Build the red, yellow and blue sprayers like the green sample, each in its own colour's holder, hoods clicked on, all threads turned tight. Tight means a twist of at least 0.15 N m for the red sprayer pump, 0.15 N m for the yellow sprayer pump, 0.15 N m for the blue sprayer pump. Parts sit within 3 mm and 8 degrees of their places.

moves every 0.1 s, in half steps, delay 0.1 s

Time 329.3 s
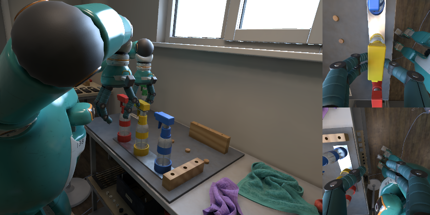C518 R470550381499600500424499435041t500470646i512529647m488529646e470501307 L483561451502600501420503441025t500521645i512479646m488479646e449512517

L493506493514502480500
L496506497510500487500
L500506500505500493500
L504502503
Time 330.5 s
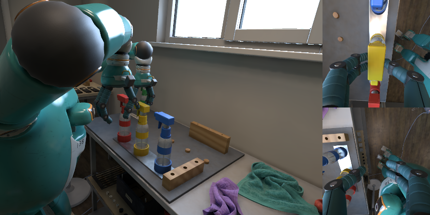C518 R470550381499600500424499435041t500470646i512529647m488529646e470501307 L483563451502600501424502436025t500521645i512479646m488479646e449512517

hold
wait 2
L498504500
L498510500
L500514500
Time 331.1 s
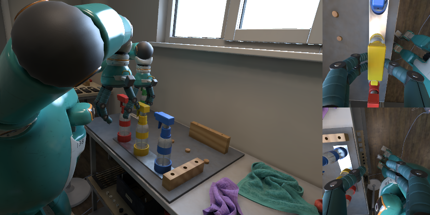C518 R470550381499600500424499435041t500470646i512529647m488529646e470501307 L483563451501600500424501435025t500521645i512479646m488479646e449513517

L500516500
L500520500
L498524500
L498528500t500466481i500527488m500527488
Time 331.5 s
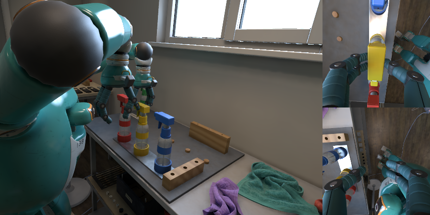C518 R470550381499600500424499435041t500470646i512529647m488529646e470501307 L483564451502600500424502435025t500521645i512479646m488479646e449513517

L502500500500500500500
L502500500500500502500
R502498500
hold
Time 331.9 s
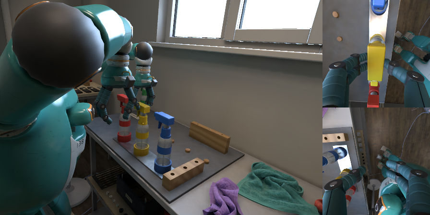C518 R470550381499600500424499435041t500470646i512529647m488529646e470501307 L483564451502600500424502435025t500521644i512479646m488479646e449513518

hold
hold
L500504500t500468483i500526489m500526489
L500504500500502502500t500484494i500513496m500513496
L500502500t500501500i500500501m500500501
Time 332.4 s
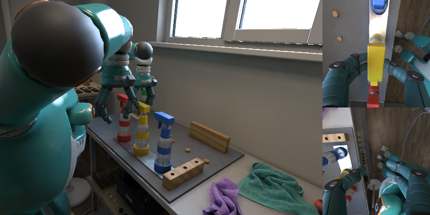C518 R470550381499600500424499435041t500470646i512529647m488529646e470501307 L483564451502600501424502435025t500521644i512479646m488479646e449513517

Lt500502500i500499500m500499500
Lt500502500i500497500m500497500
L500502500t500502500i500496500m500496500
L500498500t500505500i500495500m500494500
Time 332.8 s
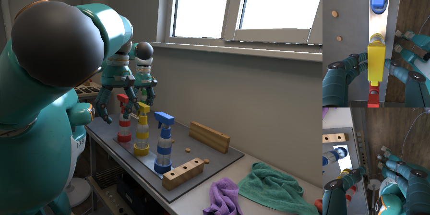C518 R470550381499600500424499435041t500470646i512529647m488529646e470501307 L483564451501600501424501435031t500524644i512476646m488476646e449513517

L500484500t500505501i500496500
L498466498t500505501i500496500m500496500
L487444494t500512501i500489500m500490500
L474428487
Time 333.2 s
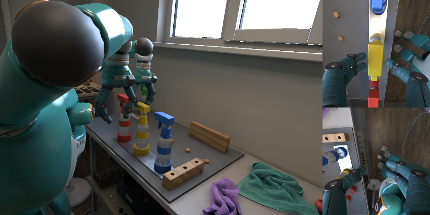C518 R470550381499600500424499435041t500470646i512529647m488529646e470501307 L483558450501600501424501435042t500529645i512471646m488471646e449511517

L457422477
L444426471i500497500e486452482
L453444476e486458484
L468464486
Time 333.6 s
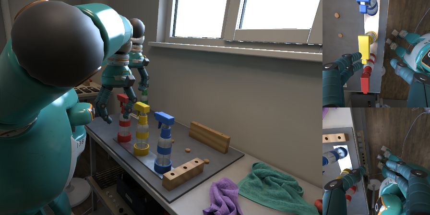C518 R470550381499600500424499435041t500470646i512529647m488529646e470501307 L473542445502600501424502436060t500539646i512462646m488463646e446502514

L485486494
L496496499
hold
hold
